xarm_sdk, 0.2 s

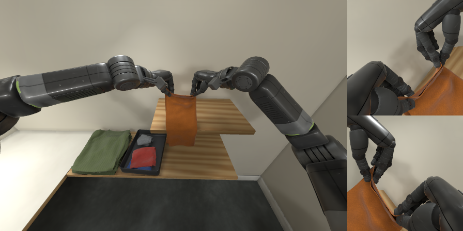R 546 -88 498, 41 28 -87, 72 49 50, 0, tips 15 39 125, 26 46 124, 4 52 126, -12 47 122, -28 49 109. L 546 17 497, 41 -27 -87, -72 49 -49, 0, tips 17 -38 126, 23 -52 126, 4 -49 126, -13 -47 121, -28 -49 109. Base. Head 0 35. Camera 81 0 707, 81 0 -58, 0 -100 0
right.set_servo_cartesian([546.4, -88.1, 497.6, 150.2, 0.1, 124.0])
right.set_gripper_position(0)
right.move_thumb(14.8, 38.8, 124.8)
right.move_index(25.6, 46.3, 124.3)
right.move_middle(3.9, 52.4, 126.3)
right.move_ring(-12.3, 47.0, 122.0)
right.move_little(-28.1, 48.7, 109.2)
left.set_servo_cartesian([546.0, 16.8, 497.4, -150.7, 0.2, -124.0])
left.set_gripper_position(0)
left.move_thumb(16.7, -38.1, 125.5)
left.move_index(23.5, -51.8, 126.1)
left.move_middle(3.6, -49.5, 125.9)
left.move_ring(-12.9, -47.2, 121.5)
left.move_little(-27.6, -49.3, 108.7)
base.move(0.0, 0.0, 0.0)
head.move(0.1, 35.4)

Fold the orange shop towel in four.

right.set_servo_cartesian([572.4, -88.5, 490.2, 150.9, 0.3, 124.0])
right.move_thumb(17.6, 63.2, 114.6)
right.move_index(20.0, 36.5, 119.8)
right.move_middle(4.5, 43.9, 122.4)
right.move_ring(-12.3, 47.3, 122.0)
right.move_little(-27.9, 49.4, 109.2)
left.set_servo_cartesian([572.6, 17.6, 490.1, -150.8, 0.2, -123.8])
left.move_thumb(17.3, -64.0, 114.9)
left.move_index(19.2, -35.7, 119.1)
left.move_middle(4.1, -42.4, 122.3)
left.move_ring(-12.9, -47.9, 121.4)
left.move_little(-27.5, -49.2, 108.7)
base.move(0.0, -0.2, 0.0)
